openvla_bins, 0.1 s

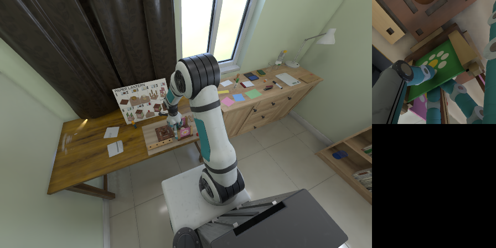R -74 17 925, 6 58 81, 92 -34 18, 11, tips 0 -13 146, 99 -32 141, 9 11 147, -9 11 147, -95 -31 142. Base. Head -22 53. Camera 1621, 0 -60 -80

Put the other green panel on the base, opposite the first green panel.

128 128 128 128 128 128 23 128 128 128 130 127 126 128 128 128 128 128 128 126 127 126 128 128 128 128 128
